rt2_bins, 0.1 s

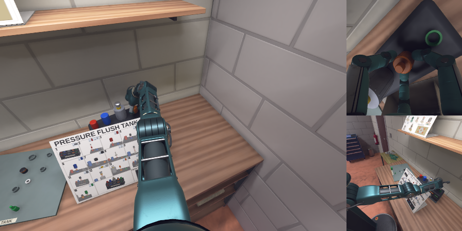R 760 217 162, 24 25 -94, -63 -70 -34, 32, tips 0 -24 153, 21 12 152, -21 12 152. Base. Camera 112 0 745, 71 0 -70, 0 -100 0

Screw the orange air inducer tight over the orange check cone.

0 128 128 128 128 128 128 203 128 131 128 129 129 129 128 128 128 128 128 128
